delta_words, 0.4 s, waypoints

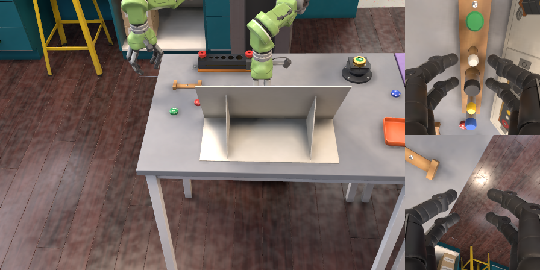R -257 1001 1335, 0 100 0, -89 0 -46, 39, tips 18 -27 147, 18 27 147, -18 27 147, -18 -27 146. L 128 1038 1204, 0 100 0, -8 0 -100, 38, tips 18 27 147, 18 -27 147, -18 -27 147, -18 27 146. Base. Camera 1961, -4 71 70, 100 6 0

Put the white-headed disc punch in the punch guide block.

R left 1 down 1 near 1 tipaway 0 close 1t500500500i500499500m500500500r500499500 L down 1 away 1 tipaway 0 open 1i500499500m500500499r500500500 B500500500
